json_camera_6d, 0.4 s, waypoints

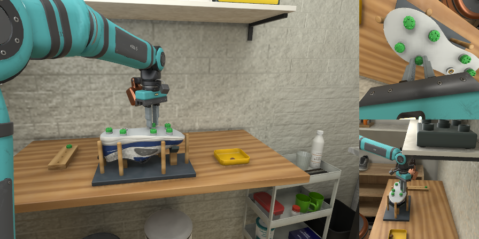R -98 12 802, 0 96 27, -64 20 -74, 20. Camera 398, 1 -96 -27
{"arm": {"position": [-0.098, 0.012, 0.802], "rotation": [0.769, 0.174, -0.615, -0.640, 0.204, -0.741], "gripper": 0.020}}

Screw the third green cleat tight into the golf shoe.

{"arm": {"position": [-0.098, 0.012, 0.802], "rotation": [-0.139, 0.273, -0.952, -0.990, -0.041, 0.133], "gripper": 0.000}}
